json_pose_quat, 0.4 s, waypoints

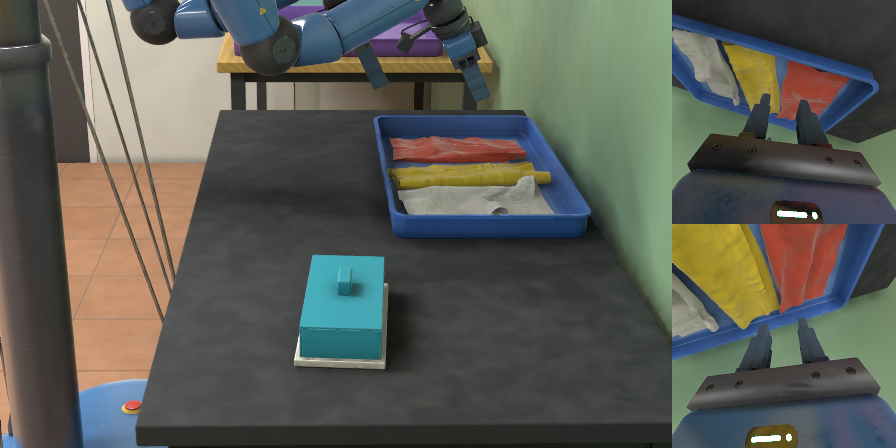R 663 -184 157, 47 -1 -88, 39 90 20, 38. L 525 -64 157, 31 -37 -88, 47 86 -19, 38. Base. Camera -452 -1767 673, 43 82 -38, 89 -46 1
{"right": {"position": [0.663, -0.184, 0.157], "rotation": [0.240, 0.219, 0.945, 0.048], "gripper": 0.038}, "left": {"position": [0.525, -0.064, 0.157], "rotation": [0.197, 0.220, 0.944, -0.148], "gripper": 0.038}, "base": [0.000, 0.000, 0.000]}

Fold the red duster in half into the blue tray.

{"right": {"position": [0.583, -0.189, 0.185], "rotation": [0.239, 0.220, 0.945, 0.047]}, "left": {"position": [0.454, -0.026, 0.186], "rotation": [0.195, 0.221, 0.944, -0.147]}}
